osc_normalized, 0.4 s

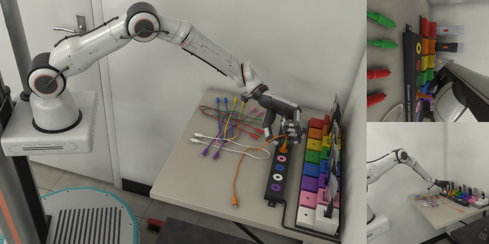R 849 -153 58, -5 -80 -60, 100 -8 2, 14, tips 24 42 155, 25 91 156, 9 63 102, -14 56 91, -30 56 83. Base. Camera 392 -1119 919, 8 79 -61, 100 -9 2

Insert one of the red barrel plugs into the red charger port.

[0.006, 0.213, 0.136, 0.026, -0.032, -0.026, 0.80, -0.003, 0.007, 0.003, 0.001, -0.008, 0.002, 0.001, -0.006, 0.024, 0.001, 0.006, 0.011, 0.000, 0.000, 0.000, 0.000, 0.000, 0.000]
